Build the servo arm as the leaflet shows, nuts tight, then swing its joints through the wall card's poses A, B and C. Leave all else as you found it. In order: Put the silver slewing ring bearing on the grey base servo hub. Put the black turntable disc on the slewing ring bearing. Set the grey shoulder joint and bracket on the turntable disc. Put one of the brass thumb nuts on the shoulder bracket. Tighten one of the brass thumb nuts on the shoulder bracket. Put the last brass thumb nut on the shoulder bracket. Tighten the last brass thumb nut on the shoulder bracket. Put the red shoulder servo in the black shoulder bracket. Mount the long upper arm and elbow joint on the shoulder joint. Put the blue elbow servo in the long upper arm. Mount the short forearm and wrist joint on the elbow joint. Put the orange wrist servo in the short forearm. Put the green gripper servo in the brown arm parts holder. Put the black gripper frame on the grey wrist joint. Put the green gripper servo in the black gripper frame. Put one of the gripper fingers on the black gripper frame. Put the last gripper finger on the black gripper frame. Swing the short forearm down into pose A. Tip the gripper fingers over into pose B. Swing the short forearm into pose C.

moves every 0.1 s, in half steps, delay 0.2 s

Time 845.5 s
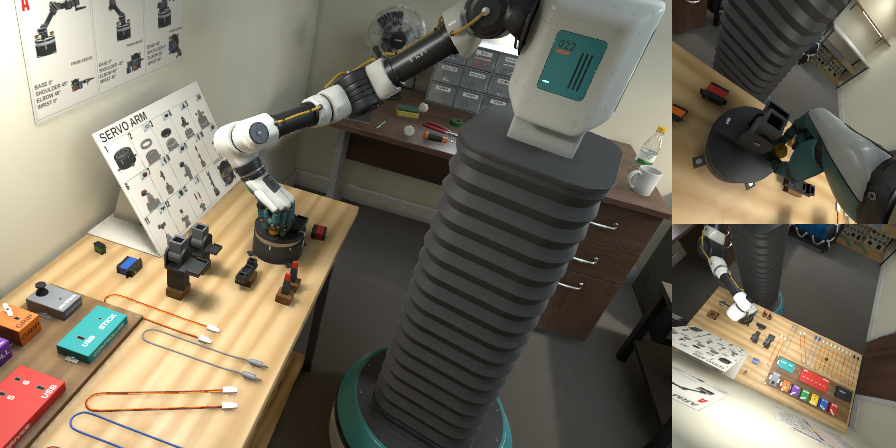C532 R492662490500600500596500470010t515529624i515565626m506543574r490540566l478539559e530591535

Rt501514496i502484496m500500498r500500498l501500499
Rt502524492i504475491m500500497r500500497l501500497
R502496500500504500500t503526490i505473489m500500497
R502496500500510500500m500500497r500500497l501500497
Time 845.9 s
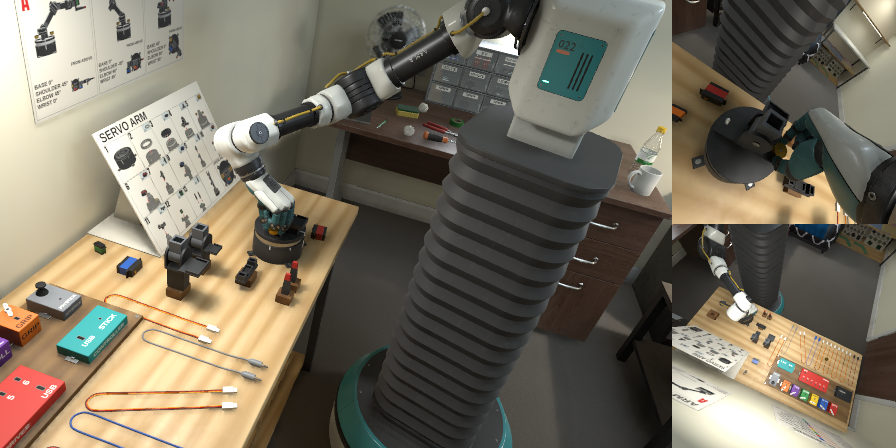C532 R492662489500600500596500470008t515530624i515563625m507543573r490540564l479539558e530591535

R502496500500516500500t503526490m500500497r500500497
R502496500500520500500m500500497l501501498
R502496499500520500500m500500497r500500497l500500498
R502496499500520500500
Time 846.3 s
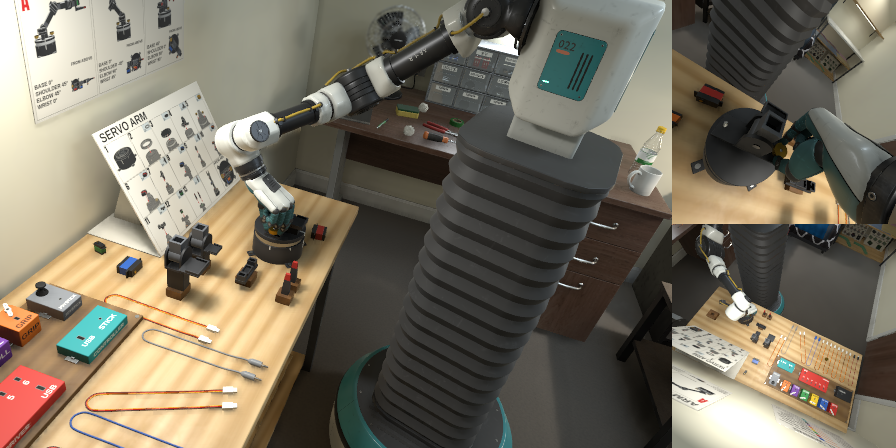C532 R492662490501600500592499461007t514531624i515563625m507544569r490540561l480539555e529590538

R500496498500520502500m500500497r500501497l500500498
R500496498500522502500
R500496498500520500500t507526490m500500497l500501499
R500496498500520500500
